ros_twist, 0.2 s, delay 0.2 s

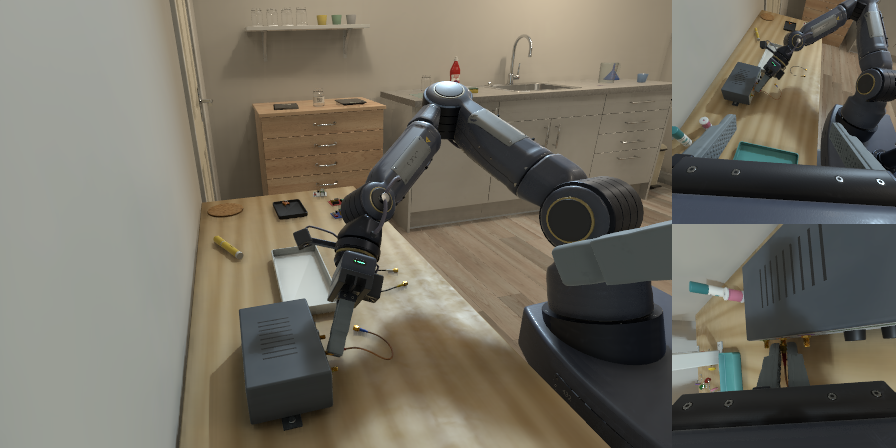R 475 -195 48, 46 63 -63, -3 -69 -72, 7. L 376 111 332, 2 -83 -56, -99 -8 8, 110. Camera 606 258 431, -27 -88 -39, -95 30 -3

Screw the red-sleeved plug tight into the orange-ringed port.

right_twist: {linear: {x: 0.000, y: 0.001, z: 0.002}, angular: {x: 0.07, y: -0.01, z: 0.03}}
right_gripper: {position: 0.017}
left_twist: {linear: {x: -0.002, y: 0.001, z: 0.000}, angular: {x: 0.00, y: 0.00, z: 0.00}}
left_gripper: {position: 0.110}
